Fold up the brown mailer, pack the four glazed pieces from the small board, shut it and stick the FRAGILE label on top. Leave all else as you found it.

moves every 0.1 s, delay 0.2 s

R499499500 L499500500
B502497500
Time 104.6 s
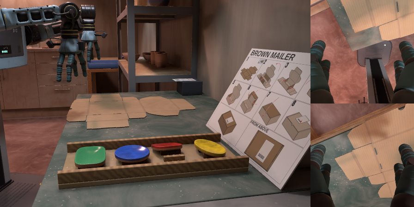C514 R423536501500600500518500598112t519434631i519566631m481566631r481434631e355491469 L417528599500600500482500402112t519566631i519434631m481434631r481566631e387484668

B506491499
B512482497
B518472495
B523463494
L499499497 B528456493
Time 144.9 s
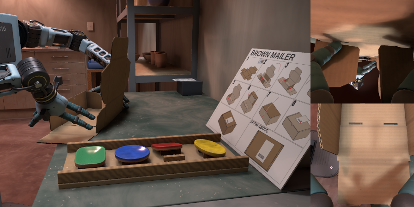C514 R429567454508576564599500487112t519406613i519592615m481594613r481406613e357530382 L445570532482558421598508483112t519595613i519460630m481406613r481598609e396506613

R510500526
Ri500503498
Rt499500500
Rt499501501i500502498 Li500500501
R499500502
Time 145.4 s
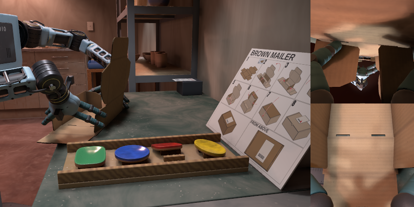C514 R436567461509574567599500486112t519405612i519595612m481594613r481405613e364532387 L445570532482558421598508483112t519595613i519460631m481406613r481598609e396506613

Ri500499501
Rt500502502 Lr500490509
Ri500498502 Li500501502r500486513
Rt501502502i500497502 Lr500484514
Lr500484513
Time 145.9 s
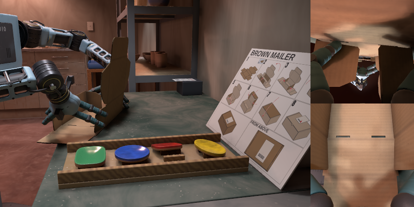C514 R436567461509574567599500486112t518405612i519596611m481594613r481405613e364532387 L445570532482558421598508483112t519595613i519459631m481406613r481596611e396506613

R500501500t501502502 Li500503502r500483513
Li500504501
Rt500502501i500503497
hold
hold
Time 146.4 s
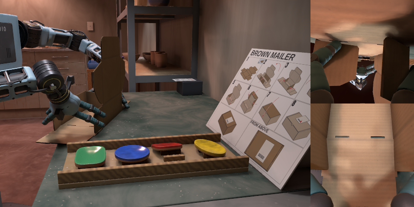C514 R436567462509574567599500486112t519405613i519590616m481594613r481405613e364532387 L445570532483558420598508485112t519595613i519459632m481406613r481589618e396506613

Ri500504497
hold
Rt500496497
Rt500495496
Rt500496496
hold
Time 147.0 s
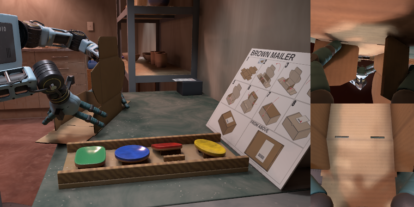C514 R436567462509574567599500486112t519408615i519594613m481594613r481405613e364532387 L445570532483558420599508485112t519595613i519459632m481406613r481588619e396506613

Rt499500499
hold
Rt499496496
hold
Rt500509507i500493506m500493506r500507506
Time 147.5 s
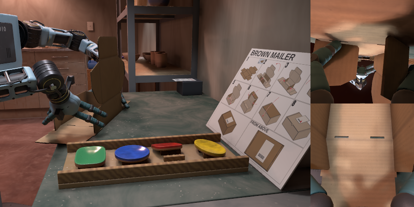C514 R436567462509574566599500486112t518409616i519595613m481594613r481405613e364532387 L445570532483558420598508485112t519595613i519459632m481406613r481588619e396506613

Rt501507506i500485512m500483513r500514512
Rt501505505i500483513m500483513r500517513
Rt500502502i500484511m500483511r500514510
Rt500512508i500482510m500481509r500515509
Rt500516510i500481509m500484507r500513507
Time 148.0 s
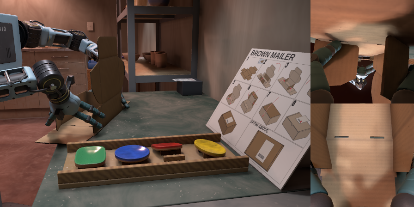C514 R436567462509574566599500486112t519413619i519584622m481582623r481416622e364532387 L445570532483558420598508485112t519595613i519459632m481406613r481588619e396506613

Ri500481508m500486505r500511505
Rt500509504i500480506m500488503
Rt500507503i500480505m500491502r500505501
Rt500508503i500482504m500492501r500506501
Rt500509504m500492501r500506502
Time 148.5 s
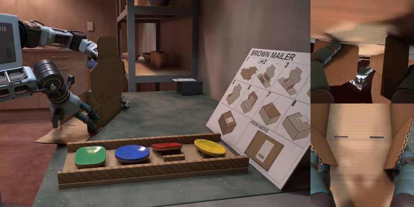C514 R436567462510574566599500486112t519427628i519562633m481560633r481434632e364532387 L445570532483558420598508485112t519595613i519459632m481406613r481587619e396506613

hold
hold
hold
hold
hold
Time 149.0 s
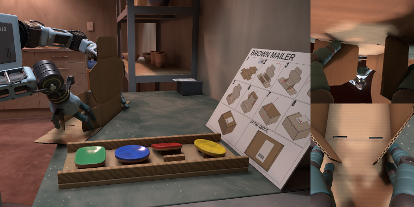C514 R436567462510574566599500486099t519435631i519550636m481550634r481440634e364532387 L445570532483558420598508484112t519595613i519459632m481406613r481587620e396506613

hold
R500500500
hold
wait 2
Rt500508500i500504497m500495499r500497497
Rt500509500i500505497r500503500
